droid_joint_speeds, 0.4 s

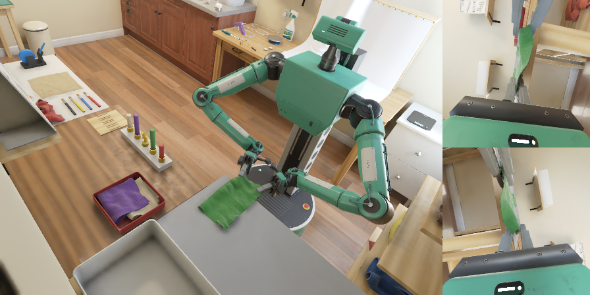R joints 63 26 -119 117 -45 -83 22, 512 1 814, 93 38 -1, 1 -1 100, 19. L joints 62 40 -121 123 -51 -85 23, 508 110 812, 97 -26 0, 0 1 -100, 7. Torso joints 574. Base. Camera 1242 436 1727, -58 -46 -67, -71 69 14

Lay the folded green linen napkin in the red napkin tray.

[-0.02, -0.01, 0.00, -0.03, -0.03, 0.00, 0.03, 0.92, -0.02, -0.01, -0.01, -0.02, -0.02, 0.00, 0.00, 1.00, 0.000, 0.000, 0.000, 0.000]
